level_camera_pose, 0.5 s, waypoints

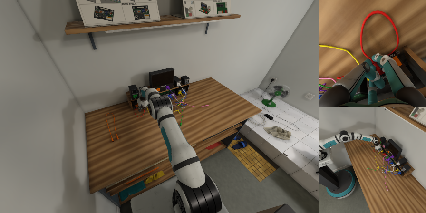R -157 801 846, -13 95 29, -40 -32 86, 27, tips 0 28 100, 10 -3 148, 12 15 149, -11 14 148, -9 -3 148. Base. Camera 835, 0 68 73, 100 0 0
R461700462487595529460468586027t500500500i500500500m500500500r500500500l500500500 B500500500

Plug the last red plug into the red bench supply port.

R460700463487595529460468586012i494503496m490495495r509495495l506503497
